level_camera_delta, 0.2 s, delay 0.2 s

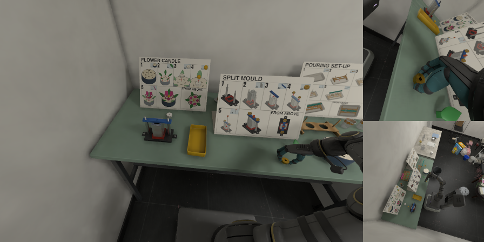R 455 538 314, 0 100 0, -81 0 59, 24, tips 13 20 104, 20 56 105, 5 56 105. Base. Camera 553, 0 69 72, 100 0 0

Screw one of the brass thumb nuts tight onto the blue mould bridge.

R492471503502500499485t501511498i499494499m500495498 B500500500
